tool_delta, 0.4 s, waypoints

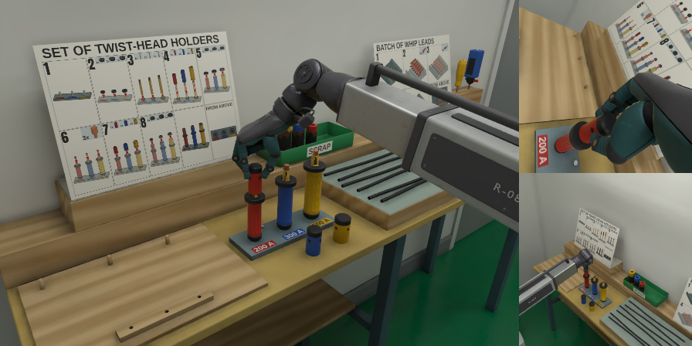R -7 386 823, -3 100 3, -100 -3 7, 22, tips 15 26 121, 24 61 123, 6 64 123, -8 28 64, -17 31 56. Base. Camera 572, 1 43 90, 100 -1 0

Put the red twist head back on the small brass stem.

R500500501500499508485t502519494i498489497m500490496r500500499l500500501 B500500500
